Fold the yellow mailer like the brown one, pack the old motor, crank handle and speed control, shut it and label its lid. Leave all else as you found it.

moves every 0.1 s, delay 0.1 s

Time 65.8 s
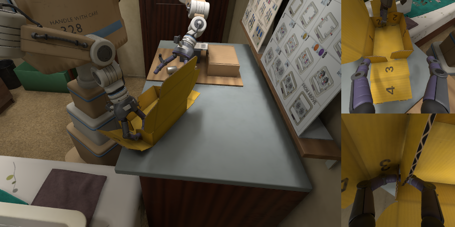C542 R475629361538589476547504588000t500491629i500506630e412538350 L499611426453561436421504561126t500575646i500426647e519554525

L498509500491489509500
L499505500494493505500
hold
hold
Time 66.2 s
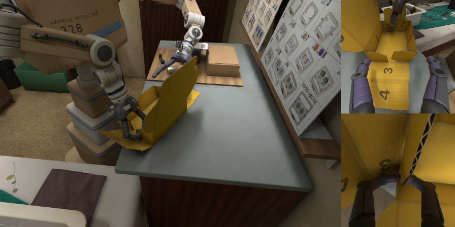C542 R475629361538589476547504588000t500491629i500506630e412538350 L499614426458547423412500548126t500575646i500426647e516561533

hold
Rt500512494i500476478 Lt500508496i500491496
Lt500517491i500479489
Lt500518489i500476485
Lt500512491
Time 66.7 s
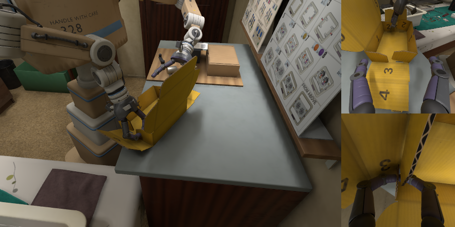C542 R475629361538589476547504588000t500491629i500506630e412538350 L499614426458547422412500548126t500583642i500417643e516562533

Lt500506495
hold
hold
hold
hold
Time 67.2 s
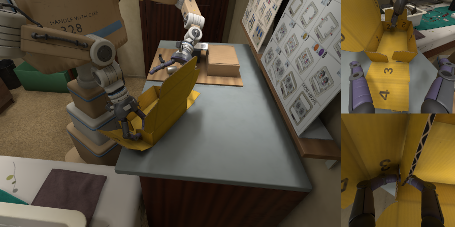C542 R475629361538589476547504588000t500491629i500506630e412538350 L499614426458547422412500548126t500596633i500405635e516562533

L500508483500504500500
L501517467500508500500
L497517467500506500500
L492512476500502499500
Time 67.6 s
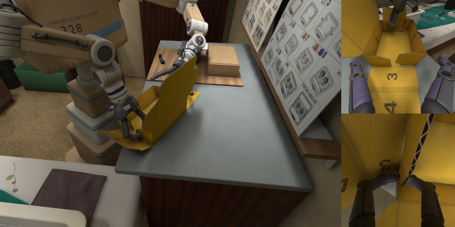C542 R475629361538590476547503588000t500491629i500506629e412538350 L499619417452546426416500554126t500596633i500405635e517564523

L489510482
L489509484
L492504490i500492493
Li500493493
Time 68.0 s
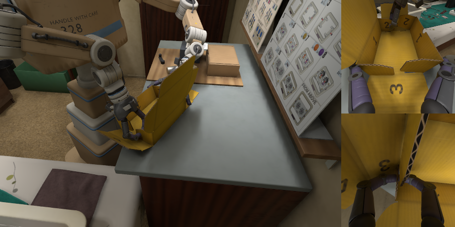C542 R475629361538590476547504588000t500491629i500506629e412538350 L496624409452547426416500555126t500596633i500402634e517568514

L497499499t500499501
Lt500498502
Lt500474515i500525515
L499499499t500464518i500547521
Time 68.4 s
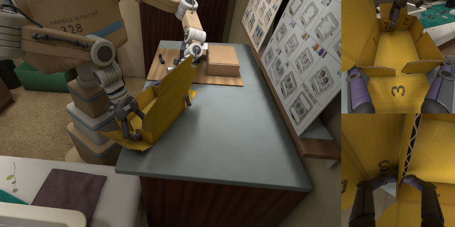C542 R475629361538590476547504588000t500491629i500506629e412538350 L495624409452547426416501555126t500595634i500400632e517569513

L500499499t500473513i500538517
Lt500484507i500527510
L499500498t500483507i500522508
L500500498t500482507i500522508
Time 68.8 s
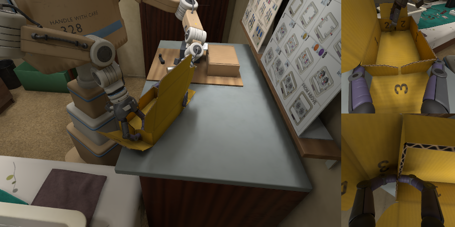C542 R475629361538590476547504588000t500491629i500506629e412538350 L496624409452547426416500555126t500582642i500419643e517569513

L500500498t500480508i500523508
L501500497t500479508i500524508
Lt500477508i500525508
L501500498
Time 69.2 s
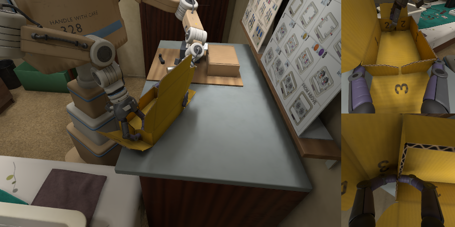C542 R475629361538590476547504588000t500491629i500506629e412538350 L496624409451547426417500555126t500583642i500421644e517569512

L502500498t500474509i500526508
hold
L502500498t500472509i500527508
L502499498t500471509i500529508
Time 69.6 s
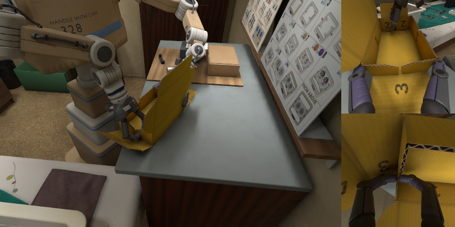C542 R475629361538590476547504588000t500491629i500506629e412538350 L497624409451547426417500556126t500582642i500422644e517568512

L503499498
L503500498t500470509i500531508
L503500498t500469510i500532509
Lt500467510i500533508
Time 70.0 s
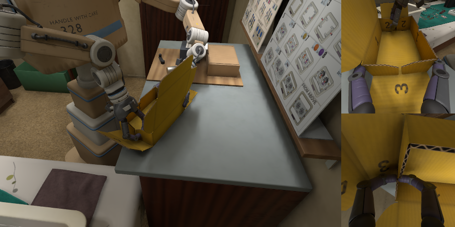C542 R475629361538590476547504588000t500491629i500506629e412538350 L497624408451547427417500556126t500582642i500424645e517568511

Lt500466510i500534508
Lt500465510i500536508
Lt500463510i500537508
R498502503500500501500
R499499507502504500500 L501500499500498500500t500461510i500539508
R500497510504508498500 Lt500460510i500541508
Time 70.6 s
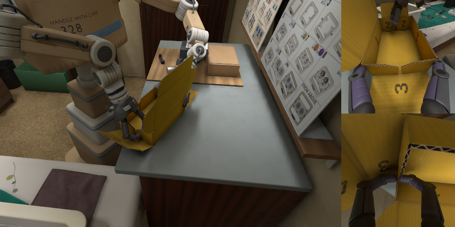C542 R475629361537590476548504588000t500491629i500506629e412538350 L498624408450547427417500556126t500582642i500424645e517568511

R501497509503506498500
Lt500458510i500543508
R500498506
Rt500515491i500480480
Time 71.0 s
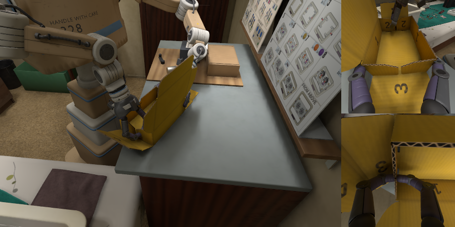C542 R475629362537590476555500584000t500489631i500503629e413538351 L498624409450547427418500557126t500581643i500424645e517568511

Rt500512494i500484486
R498498504t500504498i500494496
R497498502t500499500i500501500 L499501497
Rt500497499i500503500 Lt500458510i500542508
R497496502t500495499i500506500
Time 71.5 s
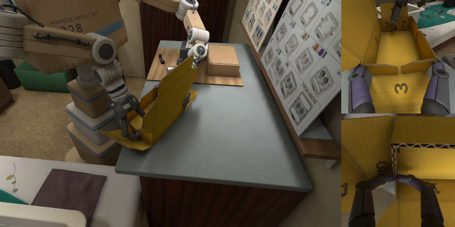C542 R475629362537590476554500584000t500487632i500504629e412538351 L498624409450546427418500557126t500581643i500424644e517568511

R493478502t500488499i500517501
R488460500501500500500t500488499e489471495
R482461490507500503500t500495499i500511501 Le501498498
R478473479514499505500t500502499i500505501
